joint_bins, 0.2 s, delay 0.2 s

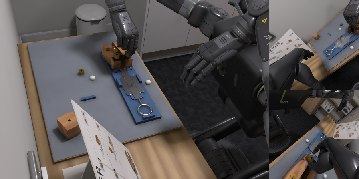R joints 118 54 -82 100 133 -86 -53, 440 -176 103, 1 0 -100, -28 96 0, 14, tips 15 27 124, 15 67 125, 7 44 74, -10 41 66, -21 39 60. L joints 138 34 -59 130 109 -114 99, 310 105 208, 0 0 -100, -100 0 0, 96, tips 15 12 123, 21 -106 124, 4 -106 125, -13 -107 122, -28 -104 102. Torso joints 141. Camera 715 605 718, -27 -66 -70, -95 30 9

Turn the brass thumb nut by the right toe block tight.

128 108 125 114 128 92 75 37 128 128 128 128 128 128 128 128 128 128 128 128 128 128 128 128 128 128 128 128 128 128 255 128 128 128 128 128 128 128 128 128 128 128 128 128 128 128 128
